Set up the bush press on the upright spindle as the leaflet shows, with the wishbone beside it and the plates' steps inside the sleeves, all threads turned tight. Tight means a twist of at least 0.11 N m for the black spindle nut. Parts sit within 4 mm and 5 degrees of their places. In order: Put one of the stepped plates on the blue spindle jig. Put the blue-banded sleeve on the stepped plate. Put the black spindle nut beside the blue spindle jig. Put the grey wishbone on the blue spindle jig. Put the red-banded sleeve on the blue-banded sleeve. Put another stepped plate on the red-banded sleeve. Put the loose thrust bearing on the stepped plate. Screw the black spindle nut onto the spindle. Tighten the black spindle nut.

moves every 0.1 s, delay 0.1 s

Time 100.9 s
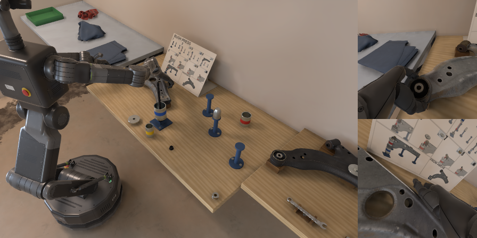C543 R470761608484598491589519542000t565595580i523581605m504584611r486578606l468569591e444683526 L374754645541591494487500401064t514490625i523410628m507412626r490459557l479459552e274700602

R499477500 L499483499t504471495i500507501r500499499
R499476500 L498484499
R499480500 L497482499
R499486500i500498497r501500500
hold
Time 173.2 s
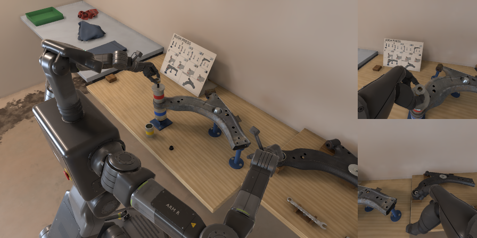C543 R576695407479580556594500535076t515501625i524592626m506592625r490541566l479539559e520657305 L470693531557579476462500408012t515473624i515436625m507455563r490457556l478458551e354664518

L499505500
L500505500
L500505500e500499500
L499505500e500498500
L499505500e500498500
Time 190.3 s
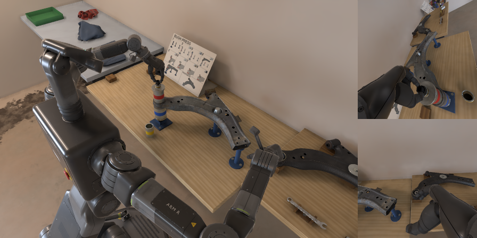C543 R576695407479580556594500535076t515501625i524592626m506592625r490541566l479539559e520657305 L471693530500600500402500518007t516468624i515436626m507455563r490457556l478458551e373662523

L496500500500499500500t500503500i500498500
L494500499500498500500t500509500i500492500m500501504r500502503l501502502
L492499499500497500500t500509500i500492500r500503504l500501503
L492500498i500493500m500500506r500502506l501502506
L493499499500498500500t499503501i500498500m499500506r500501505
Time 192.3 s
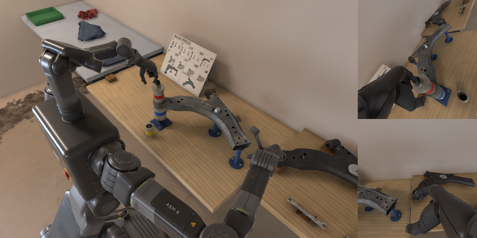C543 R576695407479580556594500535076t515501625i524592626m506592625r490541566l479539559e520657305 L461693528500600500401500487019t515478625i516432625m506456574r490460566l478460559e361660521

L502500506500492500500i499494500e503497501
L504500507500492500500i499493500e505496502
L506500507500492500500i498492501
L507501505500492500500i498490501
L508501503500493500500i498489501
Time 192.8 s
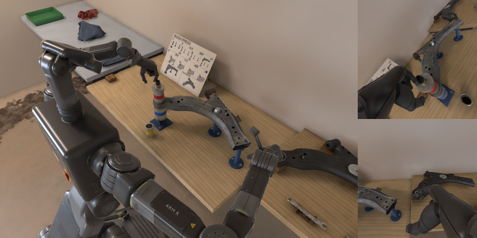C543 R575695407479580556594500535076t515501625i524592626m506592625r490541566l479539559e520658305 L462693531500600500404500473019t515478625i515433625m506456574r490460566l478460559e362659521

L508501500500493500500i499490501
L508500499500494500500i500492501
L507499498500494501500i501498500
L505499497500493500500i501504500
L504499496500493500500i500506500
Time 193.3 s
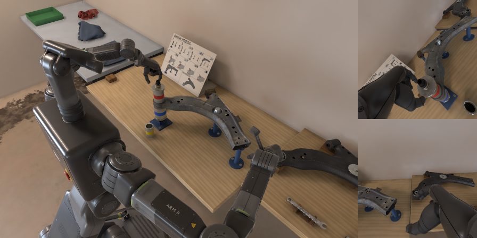C543 R576695407479580556594500535076t515501625i524592626m506592625r490541566l479539559e520658305 L466694531500600500407500463025t515478625i515422626m506456574r490460566l478460559e366659522

L503500496500493500500i500505500
L503500495500494500500
L502500493500494500500i501503499
L501499492500495500500i501504499
L500499492500495500500i501505499
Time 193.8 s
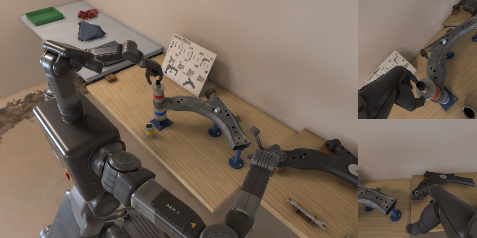C543 R576695408479580556594500535076t515501625i524592626m506592625r490541566l479539559e520658305 L468694529500600500412500452023t515479625i514424626m506456574r490460566l478460559e369660523

L499499492500495500500i501506499
L499499491500495500500i501508499
L498499491500495500500i502509499
L497499491500495500500i502511499
L495499492500495500500i502512499
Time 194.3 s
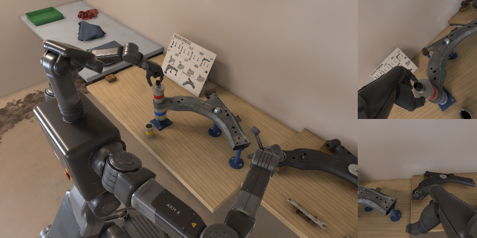C543 R576695408479580556594500535076t515501625i524592626m506592625r490541566l479539559e520658305 L468694526501600500417501444024t515479625i515422626m506456574r490460566l478460559e370660523

L494500492500495500500i501513499
L493500493500493501500i500514498
L492500496499492501500i500512498
L492500498499492500500
L494500500500492500500i499498501
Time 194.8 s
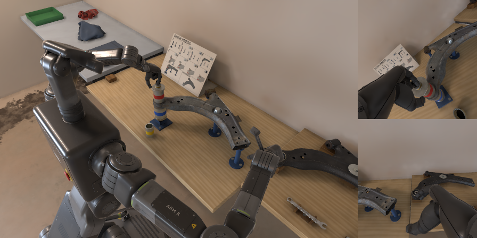C543 R576695407479580556594500535076t515501625i524592626m506592625r490541566l479539559e520658305 L466694522500600500424500435018t515479625i516436624m506456574r490460566l478460559e370660523

L495500501500492500500i499493501
L496499502500492500500i499492501
L497499504500492500500
L497500506500492500500i499493501
L498501508500492501500i498492501
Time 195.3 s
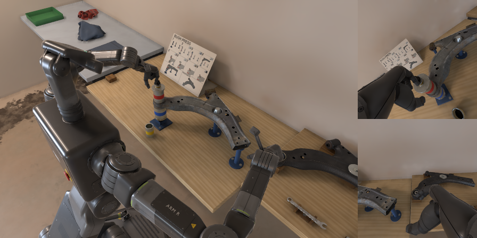C543 R576695407479580556594500535076t515501625i524592626m506592625r490541566l479539559e520658305 L464694523501600500433500426019t515478625i516433625m506456574r490460566l478460559e371660523

L499501510500492501500i498491501
L501501510500492500500i498490501
L503501509500493500500i498489501
L505501507500493500500i499488501
L507501505500493500500i500490501
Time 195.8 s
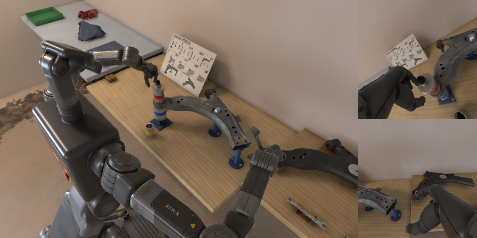C543 R575695407479580556594500535076t515501625i524592626m506592625r490541566l479539559e520658305 L464694526500600500443500418021t515478625i514428625m506456574r490460566l478460559e374660524

L506500504500493500500
L503500502i500504500
L500499501500498500500i500506500
Li500506500
hold
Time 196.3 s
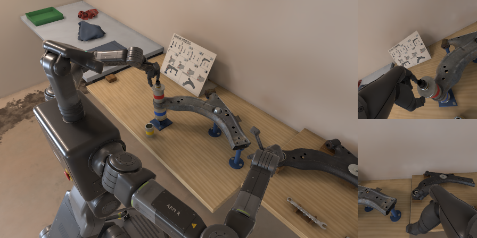C543 R576695407479580556594500535076t515501625i524592626m506592625r490541566l479539559e520658305 L466694528500600500450500414023t515479625i514425626m506456574r490460566l478460559e377661524

hold
L501499500
L503499500
L505499500
L505500499i501502499
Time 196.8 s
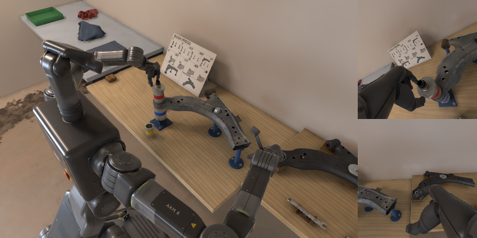C543 R576695407479580556594500535076t515501625i524592626m506592625r490541566l479539559e520658305 L467694528500600500450500413022t515479625i514426626m506456574r490460566l478460559e379661524

L505500497
L505499495i501503499
L504499494
L503499493i501505500
L502499492
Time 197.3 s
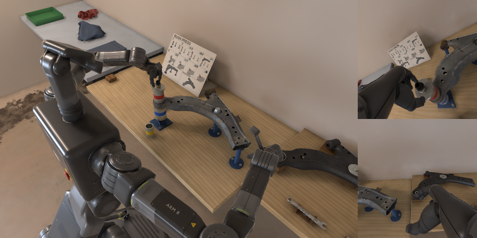C543 R576695408479580556594500535076t515501625i524592626m506592625r490541566l479539559e520658305 L470694527500600500450500413024t515479625i514424625m506456574r490460566l478460559e381661524

L501499491i502507500
L499499491i502509499
L498500491i502511499
L496500491i501512498e499496500
L495500492i500513498
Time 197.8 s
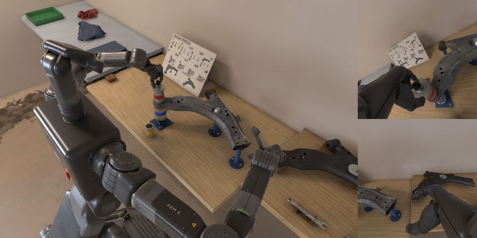C543 R576695407479580556594500535076t515501625i524592626m506592625r490541566l479539559e520658305 L471694524501600501450501414024t515479625i516422626m506456574r490460566l478460559e382661524

L493500494i500513498
L491500496i499509498
L491500498i499503499
L492500500i499496501
L493500502i499493502
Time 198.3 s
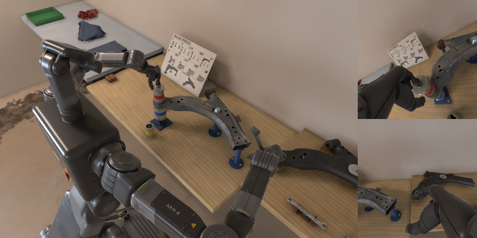C543 R576695407479580556594500535076t515501625i524592626m506592625r490541566l479539559e520657305 L467694521500600500450500414018t515478625i516435624m506456574r490460566l478460559e380660524

L494499503i499493502
L494500504i499493501
L494500507i499492501
L495500509i499492500
L496500510i498491501
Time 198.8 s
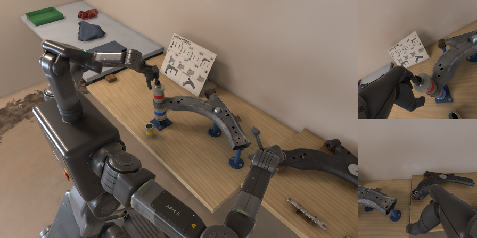C543 R576695407479580556594500535076t515501625i524592626m506592625r490541566l479539559e520657305 L465694522500600500449500414019t515478625i516433625m506456574r490460566l478460559e377660524

L498501509i498489501
L499501509i498488501
L501501509i498487501
L502501509i499487501
L504501508i500489501
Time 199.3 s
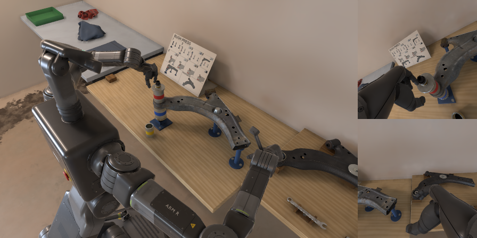C543 R575695407479580556594500535076t515501625i524592626m506592625r490541566l479539559e520657305 L464694525500600500450500413022t515478625i514427625m506456574r490460566l478460559e376660524

L505500506
L505499505i501504500
L504499503i501508500
L504499501
L505499499
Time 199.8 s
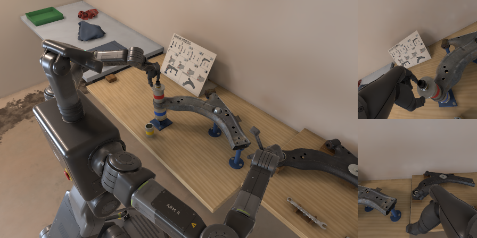C543 R576695407479580556594500535076t515501625i524592626m506592625r490541566l479539559e520657305 L467694528500600500450500414023t515479625i515425626m506456574r490460566l478460559e378660524

L505499498i500503500
L505499496i500503499
L504499494
L503499493i500505499
L502499493i501506499
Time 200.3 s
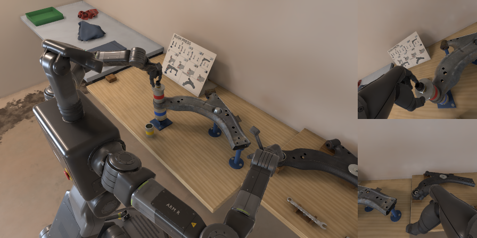C543 R576695408479580556594500535076t515501625i524592626m506592625r490541566l479539559e520657305 L470694527500600500450500413023t515479625i514424626m506456574r490460566l478460559e381661524

L500500492i501507499
L499500492i501508499
L498500491i501509499
L497500491i501511499
L496500491i501513499
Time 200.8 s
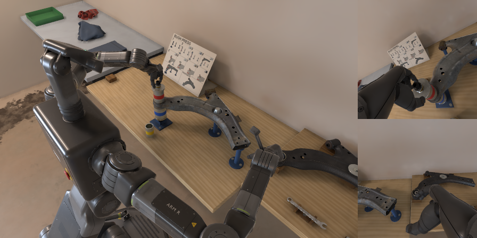C543 R576695408479580556594500535076t515501625i524592626m506592625r490541566l479539559e520657305 L471694524501600501450501414025t515479625i515421626m506456574r490460566l478460559e382661524

L494500492i501515498
L491500493i501515498
L490500496i500511498
L491500500i499502500
L493500501i499494501
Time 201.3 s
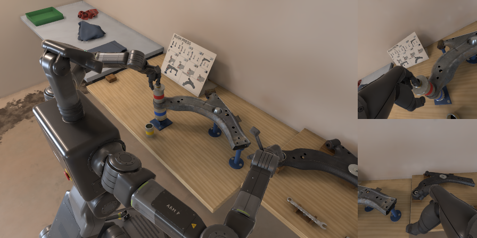C543 R576695407479580556594500535076t515501625i524592626m506592625r490541566l479539559e520657305 L468694521500600500450501414017t515478625i516437624m506456574r490460566l478460559e381661524

L493500502i499492501
L494500503i499493501
L494500505i499492501
L495500507i499492501
L495500509i499491501
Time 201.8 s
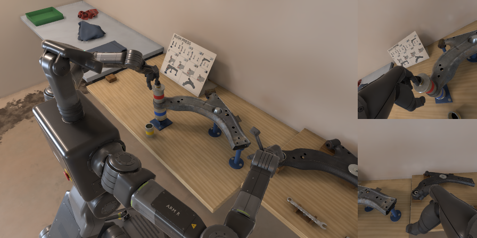C543 R576695407479580556594500535076t515501625i524592626m506592625r490541566l479539559e520657305 L466694522500600500449501414019t515478625i516433625m506456574r490460566l478460559e378661524

L496501510i498490501
L498501510i498488501
L500501509i498487501
L502501509
L504501508i499488501
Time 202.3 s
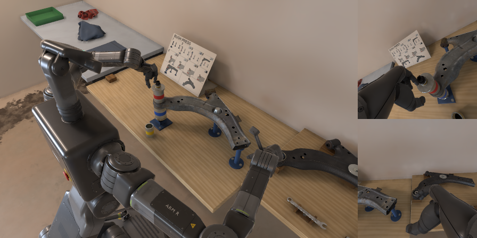C543 R575695407479580556594500535076t515501625i524592626m506592625r490541566l479539559e520657305 L464694526500600500450500413022t515478625i514426625m506456574r490460566l478460559e376661524

L505501507i500493501
L504500505i501502501
L503499503i501507500
L502499502i501508499
hold
